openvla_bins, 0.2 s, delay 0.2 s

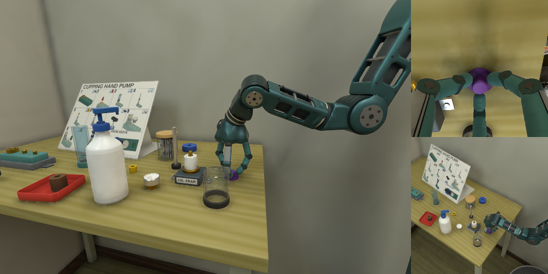R 78 100 572, 2 97 25, 63 18 -75, 26, tips 0 -20 152, 19 11 152, -19 11 152. Base. Camera 261, -2 -97 -24

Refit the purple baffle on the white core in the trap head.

128 119 126 128 128 128 11 128 129 128 127 127 128 129 127 128 128 128 128
